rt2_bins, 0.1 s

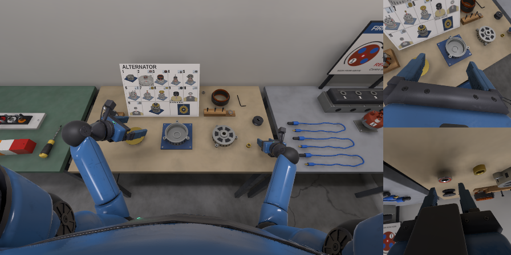R 551 -343 44, 68 6 -73, -9 100 0, 50. L 456 263 267, 60 -37 -71, -53 -85 -1, 94. Base. Camera 99 5 848, 53 4 -84, 8 -100 0

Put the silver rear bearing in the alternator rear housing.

0 128 128 123 128 128 128 119 128 128 128 128 128 128 0 128 128 128
